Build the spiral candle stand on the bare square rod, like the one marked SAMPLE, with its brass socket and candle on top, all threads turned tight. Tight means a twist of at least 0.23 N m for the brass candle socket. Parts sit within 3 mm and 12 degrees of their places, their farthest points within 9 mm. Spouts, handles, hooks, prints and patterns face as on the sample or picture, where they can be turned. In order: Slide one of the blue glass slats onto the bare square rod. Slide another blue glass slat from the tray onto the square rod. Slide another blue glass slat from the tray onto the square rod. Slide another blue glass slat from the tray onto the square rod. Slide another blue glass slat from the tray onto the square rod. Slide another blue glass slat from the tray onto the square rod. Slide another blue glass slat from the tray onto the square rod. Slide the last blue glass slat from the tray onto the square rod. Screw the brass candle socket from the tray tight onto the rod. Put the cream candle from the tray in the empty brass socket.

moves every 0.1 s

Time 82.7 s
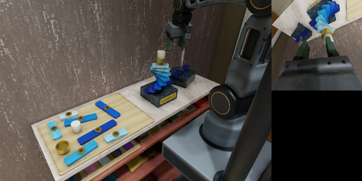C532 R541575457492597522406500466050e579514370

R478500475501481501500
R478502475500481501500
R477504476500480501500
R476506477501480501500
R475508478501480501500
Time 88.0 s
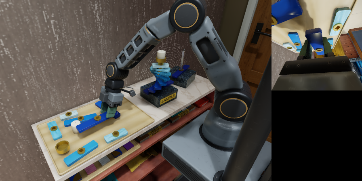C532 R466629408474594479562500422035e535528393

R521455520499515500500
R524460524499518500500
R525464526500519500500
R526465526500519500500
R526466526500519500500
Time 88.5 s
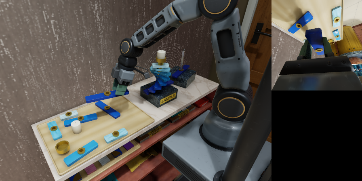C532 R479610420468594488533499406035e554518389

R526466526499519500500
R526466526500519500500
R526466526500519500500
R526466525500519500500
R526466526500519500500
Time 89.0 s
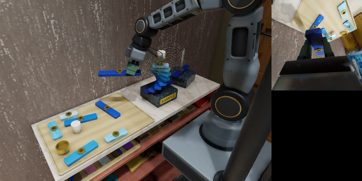C532 R492592434466594500499499400035e568514384

R526467526500519500500
R526468526500519501500
R526470526500520501500
R526472526500520500500
R526475526500519500500
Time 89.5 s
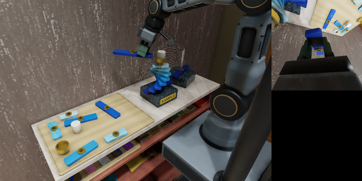C532 R506577447468594511465499406035e575513378

R527477526500519500500
R527480526500519500500
R527482526500519500500
R526485526500519500500
R527487526501519500500
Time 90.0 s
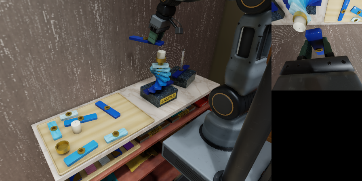C532 R520567461474594521435499424035e576513378

R527490525501519500500
R527492525501519501500
R527496526500519501500
R527498526500519500500
R527501525500519500500
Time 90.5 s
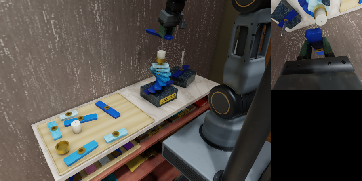C532 R534565474482594529413498451035e574514381

R527504524501519500500
R527507525501519500500
R527509525500519500500
R527512524500519500500
R528515524501519500500
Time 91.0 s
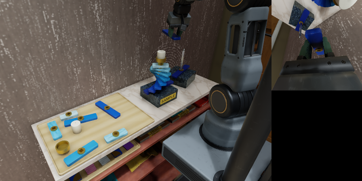C532 R548570487493594533401498484035e573514389

R528519524501519500500
R527522524501518500500
R526525524500518500500
R527527523500519499500
R524529521501517499500
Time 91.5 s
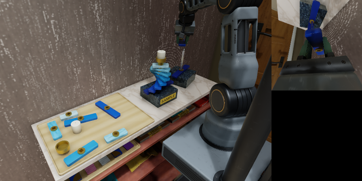C532 R562583500505594533402499518035e572517401

R520529517501514500500
R513523511501509500500
R506515506
R501507501500501500500
hold
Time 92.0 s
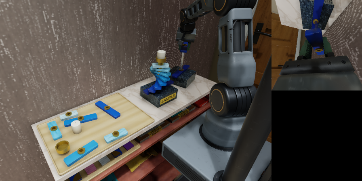C532 R567592504508594533404498529035e572520408

R500499500501500500500
hold
hold
hold
R500505501500500499500
R500510501
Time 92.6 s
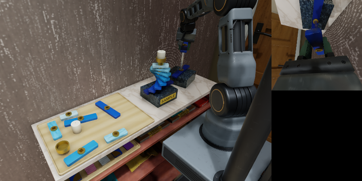C532 R567592504509594533404498529035e572520408

R500512501
R500510501501500499500
R500510500
R499512500
R500521500
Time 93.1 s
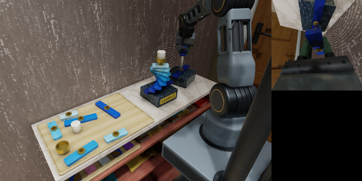C532 R567597504510593535404499529035e572521409

R500534501
R500547502
R500546502
R500559501
R499503504500500500500
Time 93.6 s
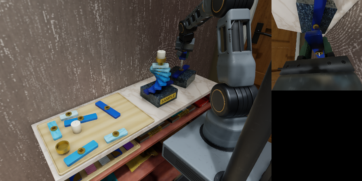C532 R567604504509592538404497529035e572522411

hold
hold
hold
hold
R499502504
R499501503
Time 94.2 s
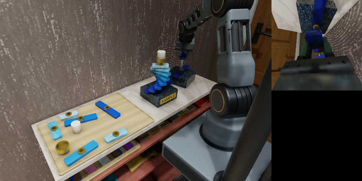C532 R567604504509592537404497529035e572522411

R499501502
hold
R499500502498500500500
R499499502495499501500
R499497501493499501500
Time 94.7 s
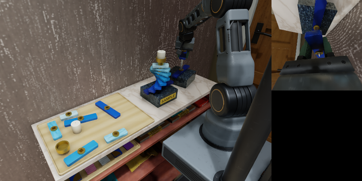C532 R567603504508594532404498529035e572522412

R499497501494499501500
R499498501496499500500
hold
hold
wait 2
R500504501
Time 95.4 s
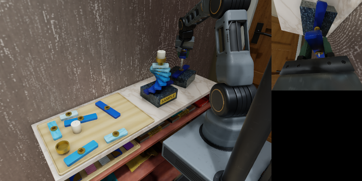C532 R567603504508596527404500529035e572523414

R500510500501500499500
R500519500
R500524500
R500528500
R500529500
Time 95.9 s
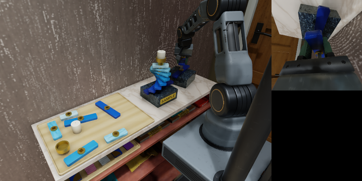C532 R567615504509596527404501529035e571525417

R500529500
R500528500
R500525500
R500520500
R500514500
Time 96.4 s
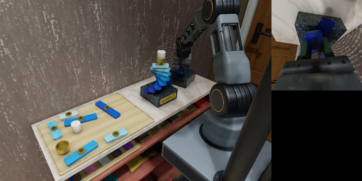C532 R567628504509596527404501529035e570530424

R500508500
R500504500
hold
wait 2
R500499501500500500510
R500499501500500500507
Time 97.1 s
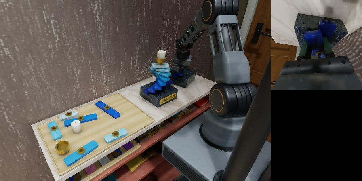C532 R567630504509596527404501529035e570531425

hold
R500500500
hold
hold
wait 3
R500494499500500500507
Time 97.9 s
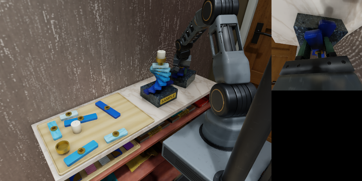C532 R567630505509596527404501529042e570530425

R500487498500500500508
R500475493500499500500
R499467486500498500500
R496461474500496500500
R493462465500493500500
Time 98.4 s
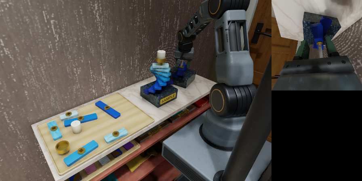C532 R566614497508596528403501525050e571523414

R491463459500492500500
R490466456499491500500
R489467456499491500500
R487469455499490500500
R483471455500489500500
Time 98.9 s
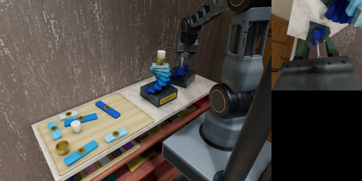C532 R560597474503596529400501508050e574514387

R479474454500488501500
R475478455499488501500
R471482455499487500500
R465488458499486500500
R461494460500485500500
